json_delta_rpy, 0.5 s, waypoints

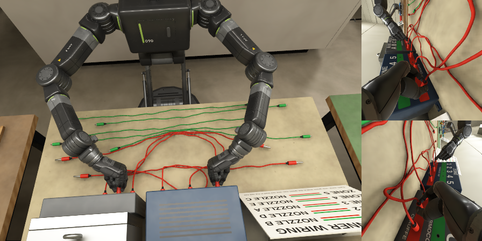R 700 -168 54, 71 2 -71, -2 100 0, 3, tips 16 33 124, 16 58 125, 7 45 62, -10 43 55, -22 42 50. L 702 194 55, 68 -4 -73, 6 100 1, 2, tips 17 -35 124, 17 -60 126, 7 -45 63, -10 -43 55, -22 -42 50. Base. Camera 882 63 887, -47 1 -88, 6 100 -2

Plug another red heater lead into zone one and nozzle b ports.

{"right": {"position": {"x": 20.9, "y": -1.2, "z": -0.1}, "rotation": {"roll": -0.1, "pitch": 0.0, "yaw": -0.2}, "grip": 0.00, "thumb": {"thumb_x": 4.3, "thumb_y": 32.8, "thumb_z": -15.2}, "index": {"index_x": 6.8, "index_y": -31.9, "index_z": -16.8}, "middle": {"middle_x": 0.0, "middle_y": 0.0, "middle_z": 0.9}, "ring": {"ring_x": 0.2, "ring_y": -0.3, "ring_z": -0.1}, "little": {"little_x": 0.8, "little_y": -0.9, "little_z": 0.8}}, "left": {"position": {"x": 21.1, "y": 1.0, "z": 0.4}, "rotation": {"roll": 0.0, "pitch": -0.1, "yaw": 0.2}, "grip": 0.00, "thumb": {"thumb_x": 2.7, "thumb_y": -34.7, "thumb_z": -17.3}, "index": {"index_x": 5.7, "index_y": 36.0, "index_z": -19.9}, "middle": {"middle_x": 0.0, "middle_y": 0.0, "middle_z": 0.1}, "ring": {"ring_x": -0.2, "ring_y": -0.3, "ring_z": -0.1}, "little": {"little_x": 0.5, "little_y": 0.3, "little_z": 0.3}}, "base": {"forward": -0.3, "left": 0.0, "turn_left": 0.0}}
